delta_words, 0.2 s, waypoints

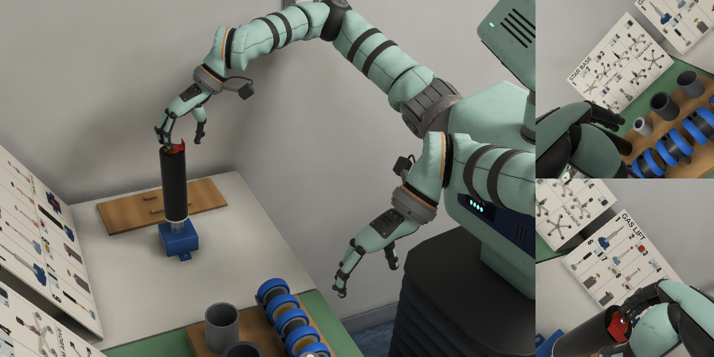R -146 617 1031, -6 100 0, -90 -6 -44, 45, tips 13 11 104, 18 67 105, 3 70 106. L 162 618 666, 0 100 0, 87 0 50, 81, tips 13 10 103, 18 -89 104, 3 -89 105. Base. Camera 873, 2 56 83, 100 -3 0

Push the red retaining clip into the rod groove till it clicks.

R right 0 tipaway 0 close 1t500499500i500500500m500498499 L right 0 B500500500
